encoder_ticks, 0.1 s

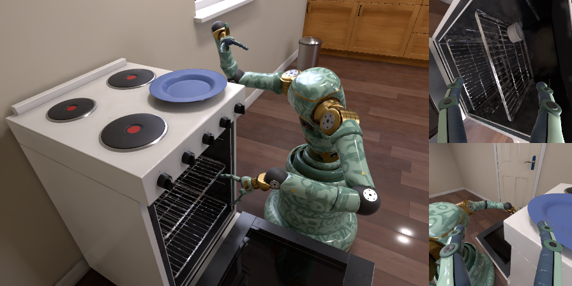R joints 94 45 -7 97 -45 93 -105, 367 -162 440, -7 97 -21, 100 7 0, 83, tips 0 -50 96, 0 49 97. L joints 36 66 -19 119 64 -41 158, 512 220 116, 76 -43 -49, 14 -63 77, 83, tips 0 50 96, 0 -49 97. Torso joints 67. Camera 680 842 783, -17 -79 -59, -97 24 -5
3116,2556,1965,3153,1537,3105,853,83,0,-50,96,0,49,97,2463,2800,1837,3397,2781,1583,3849,83,0,50,96,0,-49,97,67

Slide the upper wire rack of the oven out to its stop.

3115,2556,1965,3153,1537,3105,852,83,0,-49,96,0,49,97,2456,2766,1830,3377,2758,1599,3861,71,0,40,96,0,-38,97,67
